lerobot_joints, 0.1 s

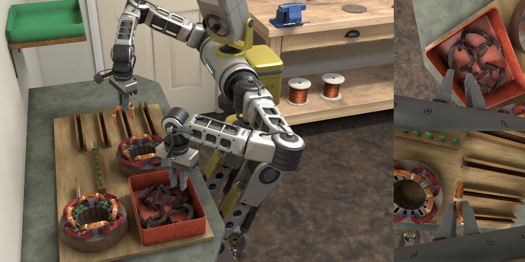R joints 116 22 -108 103 -72 83 51, 408 -69 194, 5 -11 -99, 42 -90 12, 12. L joints 91 91 -81 124 96 -99 -100, 310 379 172, 0 0 -100, 72 -69 0, 21. Torso joints 399. Base. Camera 509 1409 1028, -20 -81 -54, -97 25 -1
{"right_j1.pos": 116.4, "right_j2.pos": 21.6, "right_j3.pos": -107.8, "right_j4.pos": 102.8, "right_j5.pos": -71.7, "right_j6.pos": 83.5, "right_j7.pos": 50.9, "right_grip.pos": 11, "left_j1.pos": 91.1, "left_j2.pos": 91.5, "left_j3.pos": -80.8, "left_j4.pos": 124.5, "left_j5.pos": 96.1, "left_j6.pos": -98.6, "left_j7.pos": -100.2, "left_grip.pos": 19, "t1.pos": 398.8, "forward.pos": 0.0, "left.pos": 0.0, "turn_left.pos": 0.0}

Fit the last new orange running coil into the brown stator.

{"right_j1.pos": 115.7, "right_j2.pos": 18.1, "right_j3.pos": -103.9, "right_j4.pos": 107.6, "right_j5.pos": -73.2, "right_j6.pos": 82.2, "right_j7.pos": 41.2, "right_grip.pos": 0, "left_j1.pos": 91.1, "left_j2.pos": 91.5, "left_j3.pos": -80.8, "left_j4.pos": 124.5, "left_j5.pos": 96.1, "left_j6.pos": -98.6, "left_j7.pos": -100.2, "left_grip.pos": 19, "t1.pos": 398.9, "forward.pos": -0.2, "left.pos": 0.0, "turn_left.pos": 0.0}
